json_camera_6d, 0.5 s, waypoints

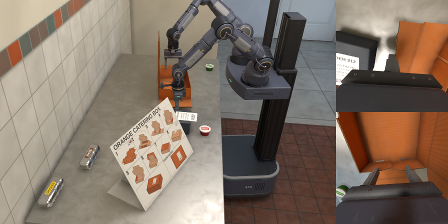R 30 -296 2186, -2 83 56, -100 1 -5, 75. L 50 -24 1844, -1 84 54, -4 -54 84, 0. Base. Camera 1046, 2 -83 -55
{"right": {"position": [0.030, -0.296, 2.186], "rotation": [0.048, 0.557, -0.829, -0.999, 0.012, -0.050], "gripper": 0.075}, "left": {"position": [0.050, -0.024, 1.844], "rotation": [-0.999, 0.012, -0.045, -0.044, -0.543, 0.839], "gripper": 0.000}, "base": [0.000, 0.000, 0.000]}

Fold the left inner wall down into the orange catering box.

{"right": {"position": [0.031, -0.290, 2.190], "rotation": [0.049, 0.552, -0.832, -0.999, 0.017, -0.047], "gripper": 0.076}, "left": {"position": [0.048, -0.087, 1.855], "rotation": [-0.999, 0.011, -0.041, -0.040, -0.548, 0.835], "gripper": 0.000}, "base": [0.000, 0.000, 0.000]}
